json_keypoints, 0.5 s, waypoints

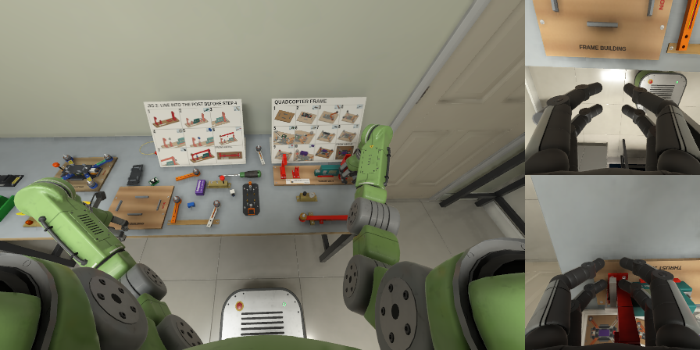R 582 -402 49, 4 -1 -100, 1 100 -1, 21, tips 18 -18 146, 18 18 147, -18 17 147, -18 -17 147. L 339 490 100, 0 0 -100, 0 -100 0, 30, tips 18 23 147, 18 -23 147, -18 -23 147, -18 23 147. Base. Head -2 54. Camera 107 -2 737, 59 -2 -81, -3 -100 0
{"right": {"points": [577.6, -400.3, 168.6, 581.7, -422.2, 49.0, 582.2, -381.6, 48.4], "thumb": [18.4, -18.3, 146.5], "index": [18.4, 18.3, 147.0], "middle": [-18.4, 16.5, 146.6], "ring": [-18.4, -16.7, 146.9]}, "left": {"points": [339.4, 490.1, 220.0, 339.2, 465.2, 100.1, 339.2, 514.9, 100.0], "thumb": [18.4, 23.1, 146.7], "index": [18.4, -22.7, 146.5], "middle": [-18.4, -22.7, 146.5], "ring": [-18.4, 22.7, 146.5]}, "base": [0.0, 0.0, 0.000], "head": [-0.030, 0.938]}

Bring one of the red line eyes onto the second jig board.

{"right": {"points": [572.8, -399.1, 168.1, 576.9, -419.1, 48.4, 577.3, -382.2, 47.9], "thumb": [18.4, -17.4, 146.5], "index": [18.4, 16.0, 147.0], "middle": [-18.4, 16.9, 146.5], "ring": [-18.4, -16.9, 147.0]}, "left": {"points": [339.3, 490.1, 220.1, 339.2, 465.1, 100.1, 339.2, 514.9, 100.1], "thumb": [18.4, 23.0, 146.7], "index": [18.4, -23.1, 146.9], "middle": [-18.4, -23.1, 146.9], "ring": [-18.4, 23.1, 146.9]}, "base": [0.0, 0.1, 0.000]}
